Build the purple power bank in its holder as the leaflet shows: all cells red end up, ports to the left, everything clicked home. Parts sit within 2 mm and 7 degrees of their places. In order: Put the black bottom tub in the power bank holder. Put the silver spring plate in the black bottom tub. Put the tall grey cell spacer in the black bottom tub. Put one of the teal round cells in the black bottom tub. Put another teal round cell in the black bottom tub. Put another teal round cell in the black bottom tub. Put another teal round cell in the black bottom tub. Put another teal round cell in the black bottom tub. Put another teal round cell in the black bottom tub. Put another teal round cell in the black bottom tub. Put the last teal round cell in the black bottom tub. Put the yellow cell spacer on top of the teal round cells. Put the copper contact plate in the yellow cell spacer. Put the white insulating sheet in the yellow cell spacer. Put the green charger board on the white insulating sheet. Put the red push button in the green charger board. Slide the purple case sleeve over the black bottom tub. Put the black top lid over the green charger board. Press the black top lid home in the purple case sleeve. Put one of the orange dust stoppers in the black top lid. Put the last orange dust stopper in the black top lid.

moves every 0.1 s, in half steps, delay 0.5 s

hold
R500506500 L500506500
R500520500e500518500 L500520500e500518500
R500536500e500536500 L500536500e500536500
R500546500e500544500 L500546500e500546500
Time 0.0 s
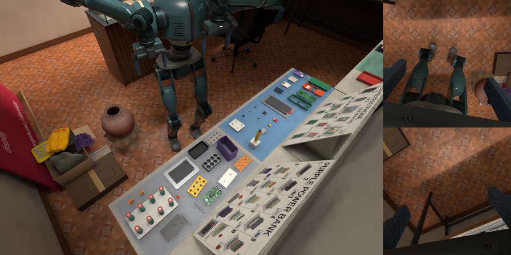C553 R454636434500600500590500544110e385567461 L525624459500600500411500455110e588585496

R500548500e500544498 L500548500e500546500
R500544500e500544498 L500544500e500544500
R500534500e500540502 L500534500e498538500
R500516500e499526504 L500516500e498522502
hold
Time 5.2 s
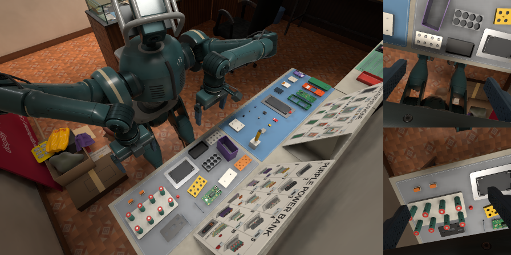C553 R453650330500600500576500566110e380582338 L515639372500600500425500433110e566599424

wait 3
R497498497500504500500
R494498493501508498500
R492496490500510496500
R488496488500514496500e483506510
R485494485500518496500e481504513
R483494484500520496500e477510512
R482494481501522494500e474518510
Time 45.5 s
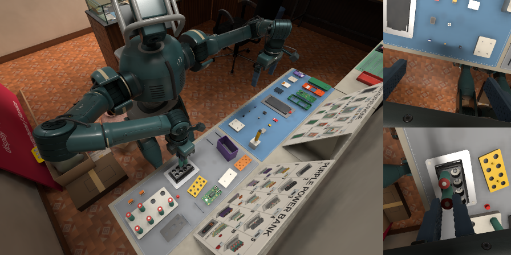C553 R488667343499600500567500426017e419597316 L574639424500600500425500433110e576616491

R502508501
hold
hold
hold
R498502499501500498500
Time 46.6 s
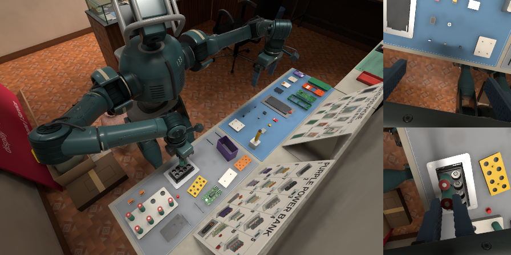C553 R488669343504600504567501426017e416600315 L574639424500600500425500433110e576617491

R500522500
R499514502
hold
hold
R500502500500500500515
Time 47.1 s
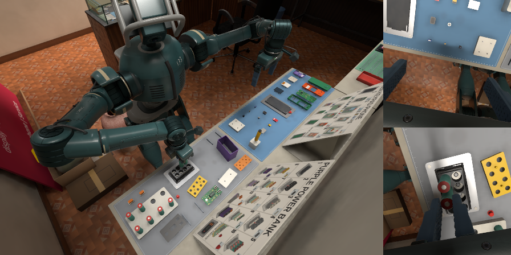C553 R488675343504600504567501426017e417601314 L574639424500600500425500433110e576617491

R500502500500500500508
hold
hold
hold
hold
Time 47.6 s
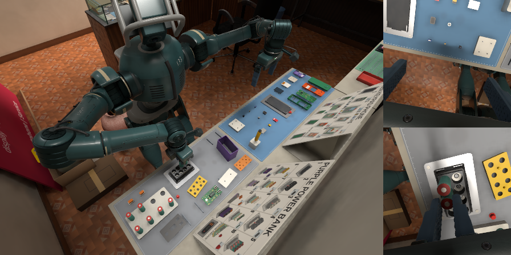C553 R488676343504600504567500426017e417602314 L574639424500600500425500433110e576616491

R500488500
R499478497
R488480484
R473488468499500502505e463498503
R456494447498500504500
R443496431497500503500
R437500421
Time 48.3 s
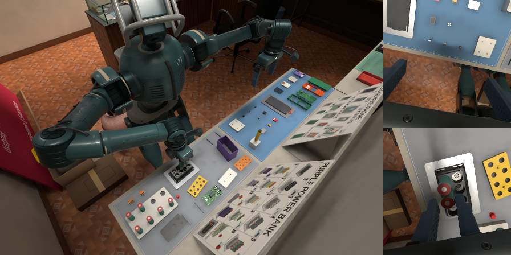C553 R487673343504600504567500426025e416601314 L574639424500600500425500433110e576617491

R432500417497500501500
R432502417497500503500e428522518
R432504417496500505500
R433508420
R437514426497500503500
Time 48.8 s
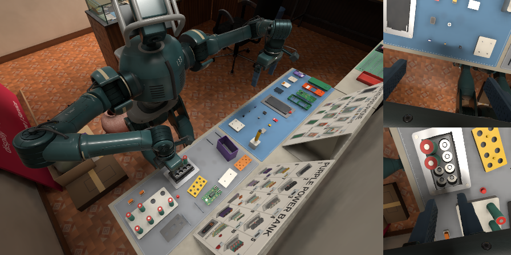C553 R475672327502600503567501425030e399605315 L574639424500600500425500433110e576616491

R452518441
R469520462498500504500
R487516481
R496510494
hold
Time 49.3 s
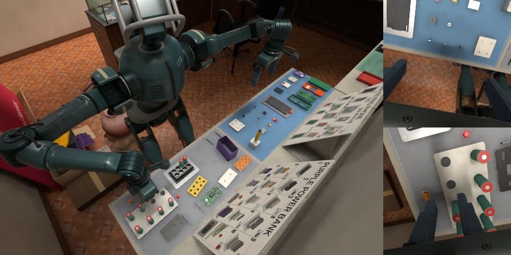C553 R457673305500600501567500425030e382613320 L574639424500600500425500433110e576617491

hold
hold
R500510500
R500520500
R500520500
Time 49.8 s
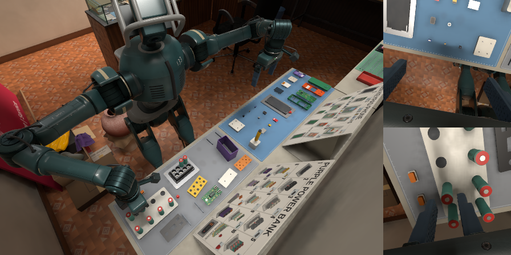C553 R452677300499600500567501425030e380616321 L574639424500600500425500433110e576617491

R500514500
hold
hold
R500500500500500500479
hold
hold
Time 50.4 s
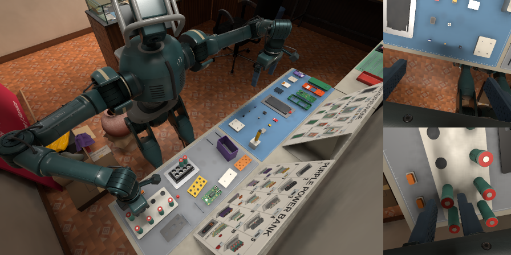C553 R452680300499600500567501425030e381616320 L574639424500600500425500433110e576616491

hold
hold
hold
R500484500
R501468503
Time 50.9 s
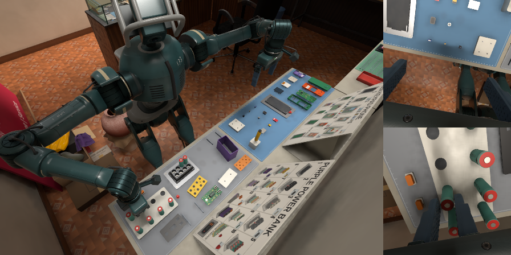C553 R452681300499600500567501425017e381616321 L574639424500600500425500433110e576617491

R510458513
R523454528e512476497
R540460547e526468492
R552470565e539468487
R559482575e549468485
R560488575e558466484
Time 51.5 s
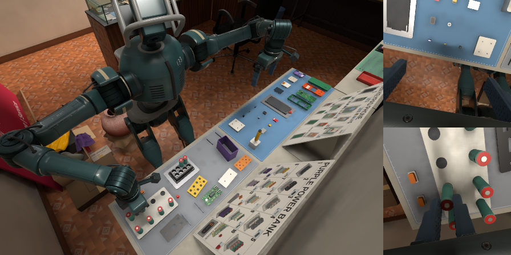C553 R453675301499600500567501425018e381615321 L574639424500600500425500433110e576617491

R562494576e566466486
R561498578e571468488
R559502575e572472491
R553504568e570476494
R542506552e558482498
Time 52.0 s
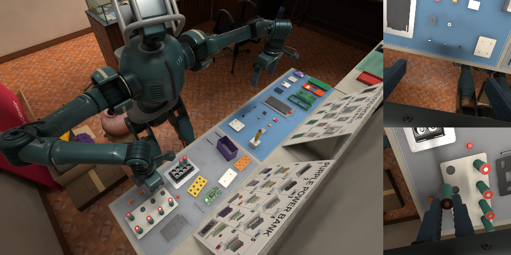C553 R469667320499600499567500425016e392606317 L574639424500600500425500433110e576616491

R529508537
R514508517
R503506503
hold
R500500500
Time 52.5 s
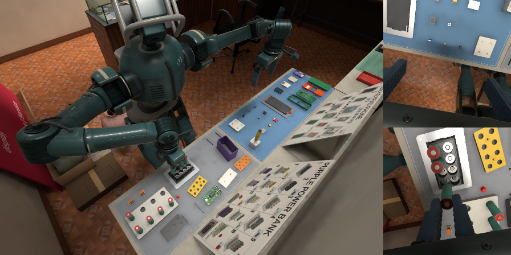C553 R482668337499600499567500425016e411599315 L574639424500600500425500433110e577617491

hold
hold
R500504500502500496500
R502508501502500495500
R500514500
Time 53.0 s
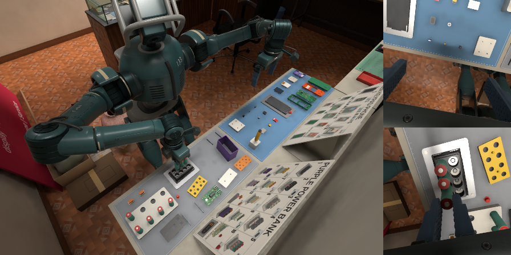C553 R484670339499600499567500425016e414599315 L574639424500600500425500433110e576617491

R500522500
R500524500
R500522500
R500514500
hold
hold
